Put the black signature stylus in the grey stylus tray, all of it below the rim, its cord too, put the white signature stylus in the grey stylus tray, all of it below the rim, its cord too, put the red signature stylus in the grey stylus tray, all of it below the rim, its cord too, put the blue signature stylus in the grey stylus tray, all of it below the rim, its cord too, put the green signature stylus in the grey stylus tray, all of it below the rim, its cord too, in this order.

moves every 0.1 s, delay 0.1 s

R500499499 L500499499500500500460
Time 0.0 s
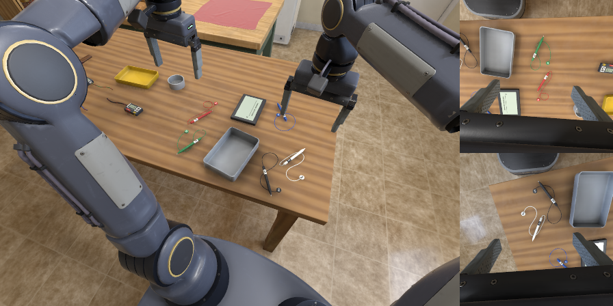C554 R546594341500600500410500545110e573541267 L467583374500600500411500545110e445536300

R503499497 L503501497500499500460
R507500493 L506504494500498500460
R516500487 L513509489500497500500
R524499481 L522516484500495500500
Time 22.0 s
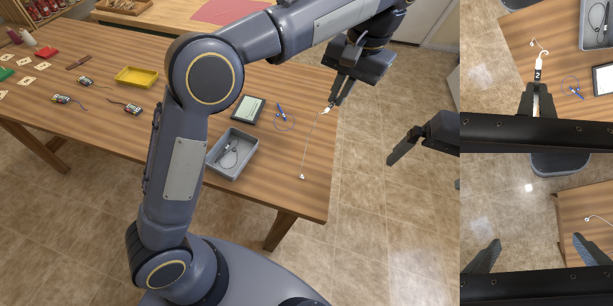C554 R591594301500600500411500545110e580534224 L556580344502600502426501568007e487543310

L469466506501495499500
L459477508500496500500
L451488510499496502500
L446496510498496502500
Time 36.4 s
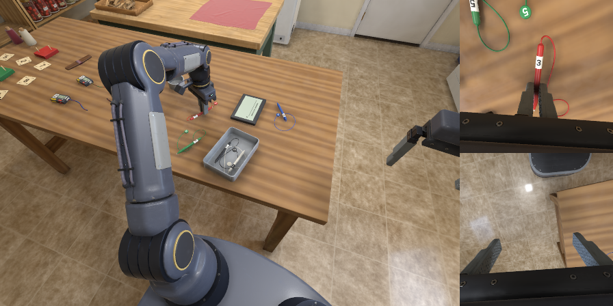C554 R591594301500600500411500545110e580534223 L473647405500600500435500576007e453558334

L519454499500498500500
L521453500500497500500
L521455500500496500500
L521453500501496499500
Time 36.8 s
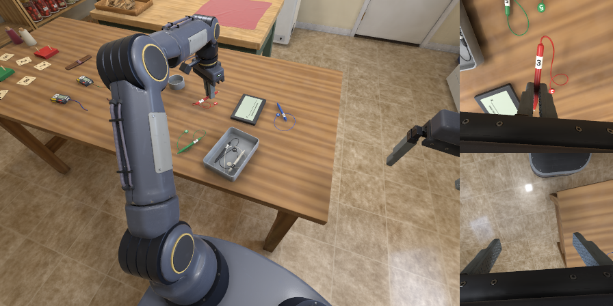C554 R591594301500600500411500545110e580534223 L481627405500600500432500574007e457555331

L521452500502496499500
L521452500504496499500
L521450500507496498500
L520448499509496497500
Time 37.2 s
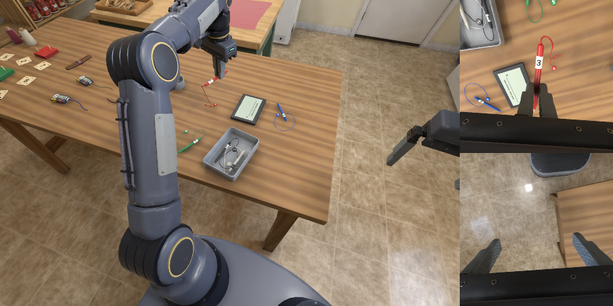C554 R591594301500600500411500545110e580534223 L490606406501600505428498569007e462552329

L517446499511496497500
L512448498512497496500
L508448495512497496500
L504449488510496496500
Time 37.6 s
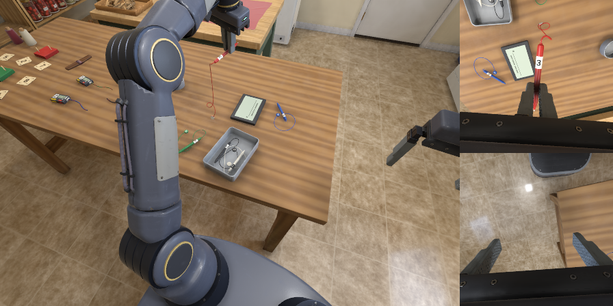C554 R591594301500600500411500545110e580534223 L497583405506597522424490564007e463546322

L502455481506496497500
L502467473500496498500
L504477465495496499500
L505490457490497501500
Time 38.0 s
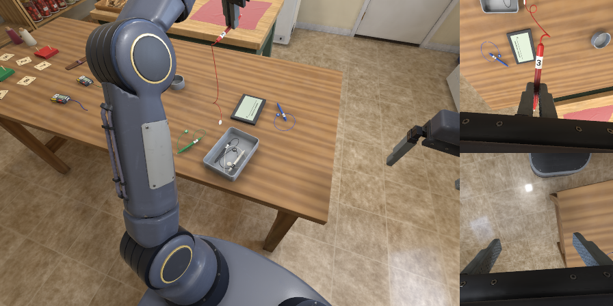C554 R591594301500600500411500545110e580534224 L499566396508596528419490558007e462541315

L506499452486497503500
L506504453486496504500
L506507456487497504500
L505506460489498503500
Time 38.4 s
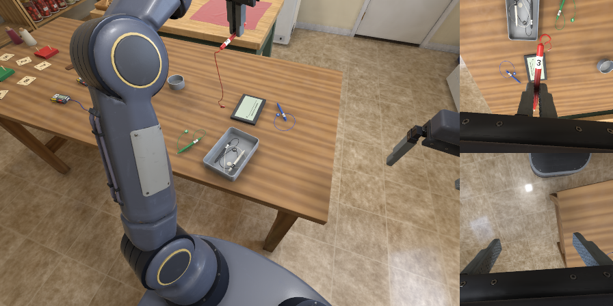C554 R591594301500600500411500545110e580534224 L501565376503599510417497555007e461538309

L504504466493498502500
L504502473496498501500
L503501479
L502500486499500500500
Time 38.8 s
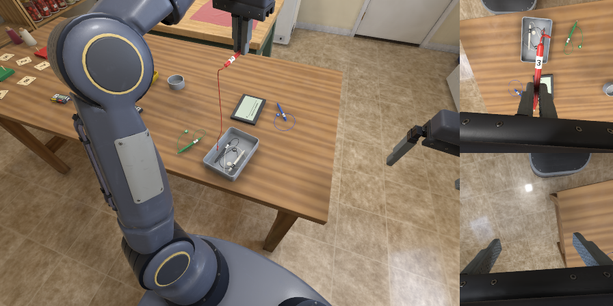C554 R591594301500600500411500545110e580534224 L503567363500600501415499553007e458536304

L501499491499500500500
hold
hold
hold
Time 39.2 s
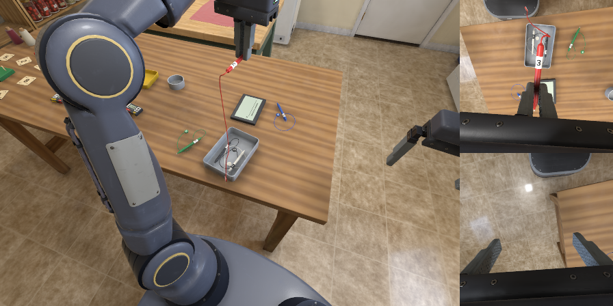C554 R591594301500600500411500545110e580534224 L504567360500600500415500553007e457536303

hold
hold
hold
hold
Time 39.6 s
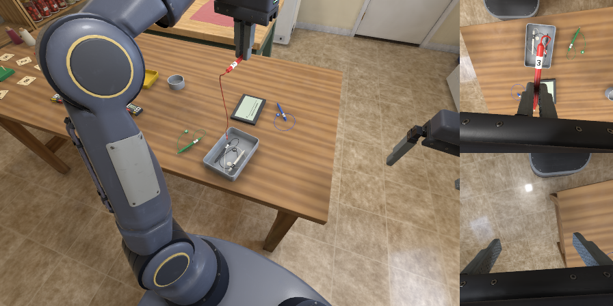C554 R591594301500600500411500545110e580534224 L504567360500600500415500553007e457536303

hold
hold
hold
hold
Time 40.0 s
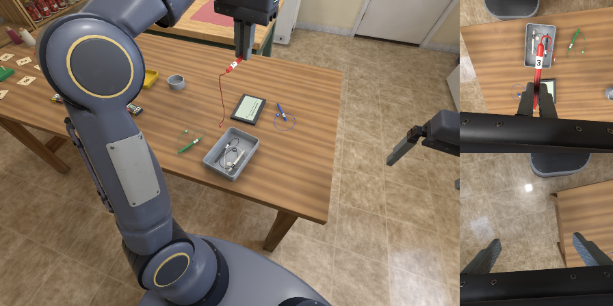C554 R591594301500600500411500545110e580534224 L504567360500600500415500553007e457536303

hold
hold
hold
hold
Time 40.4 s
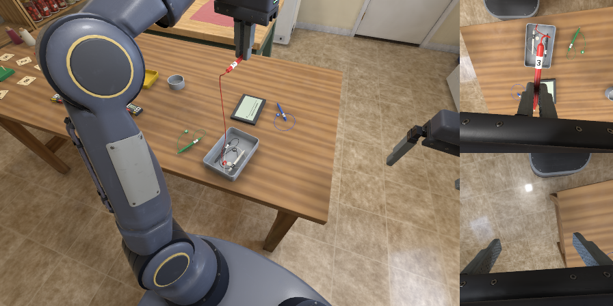C554 R591594301500600500411500545110e580534224 L504567360500600500415500553007e457536303

hold
hold
hold
hold
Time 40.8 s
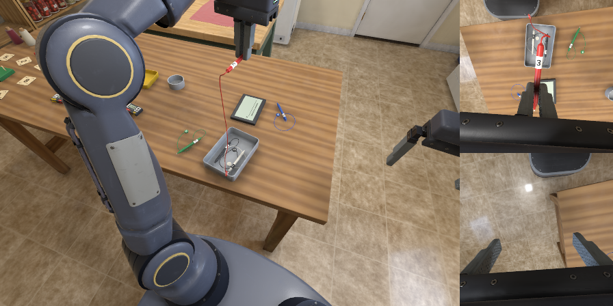C554 R591594301500600500411500545110e580534224 L504567360500600500415500553007e457536303

hold
hold
hold
hold
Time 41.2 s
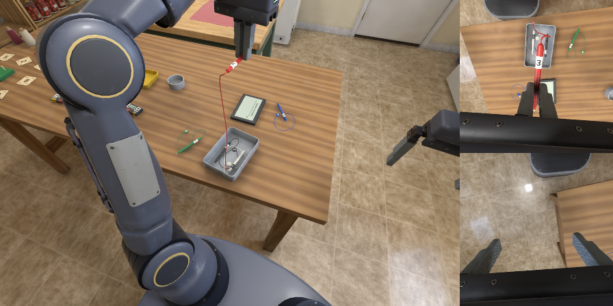C554 R591594301500600500411500545110e580534224 L504567360500600500415500553007e457536303

hold
hold
hold
hold
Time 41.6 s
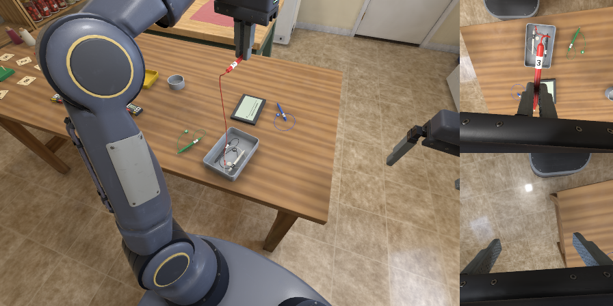C554 R591594301500600500411500545110e580534224 L504567360500600500415500553007e457536303

hold
hold
hold
hold
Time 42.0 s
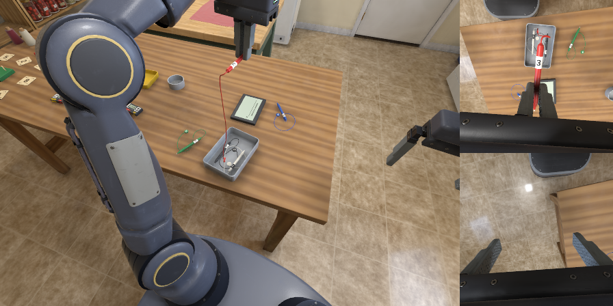C554 R591594301500600500411500545110e580534224 L504567360500600500415500553007e457536303

hold
hold
hold
hold
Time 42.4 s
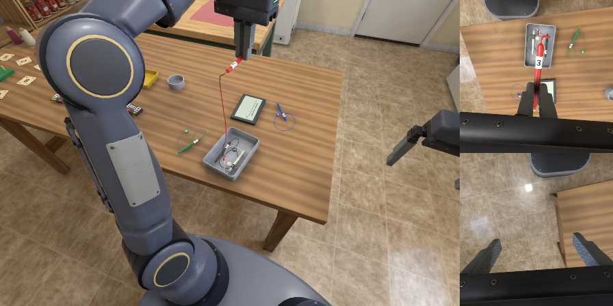C554 R591594301500600500411500545110e580534224 L504567360500600500415500553007e457536303

hold
hold
hold
hold
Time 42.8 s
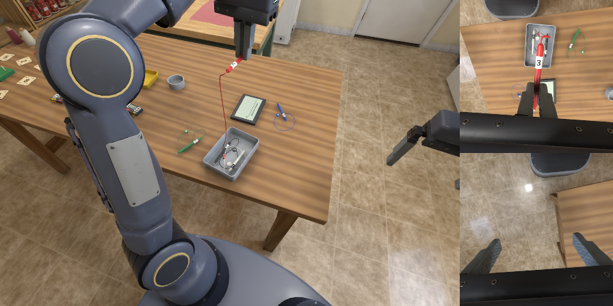C554 R591594301500600500411500545110e580534224 L504567360500600500415500553007e457536303

hold
hold
hold
hold
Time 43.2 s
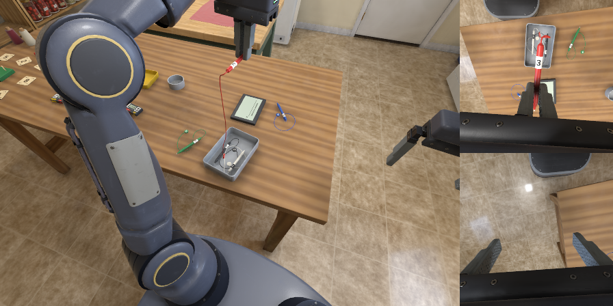C554 R591594301500600500411500545110e580534224 L504567360500600500415500553007e457536303

hold
hold
hold
hold
